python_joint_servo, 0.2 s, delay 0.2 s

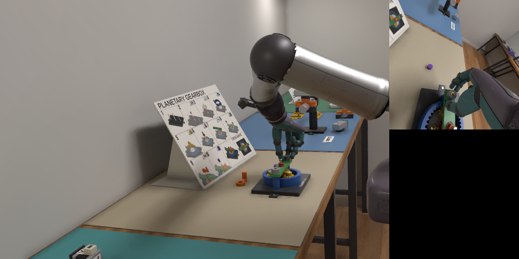R joints -34 64 -75 103 34 48 60, 472 -220 75, 0 2 -100, -23 -97 -2, 28, tips 15 25 125, 24 69 125, 6 68 125, -10 40 66, -21 39 59. Torso joints 683. Camera -91 1127 467, 54 -82 -20, -84 -53 -8
arm.servo_j([-0.600, 1.118, -1.304, 1.792, 0.595, 0.832, 1.046])
arm.gripper.move(0.028)
arm.move_thumb(0.015, 0.025, 0.125)
arm.move_index(0.024, 0.069, 0.125)
arm.move_middle(0.006, 0.068, 0.125)
arm.move_ring(-0.010, 0.040, 0.066)
arm.move_little(-0.021, 0.039, 0.059)
torso.move(0.683)

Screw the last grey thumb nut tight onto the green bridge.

arm.servo_j([-0.319, 0.612, -0.848, 2.054, 0.491, 0.127, 0.199])
arm.move_thumb(0.015, 0.026, 0.125)
arm.move_index(0.024, 0.069, 0.126)
arm.move_middle(0.006, 0.069, 0.126)
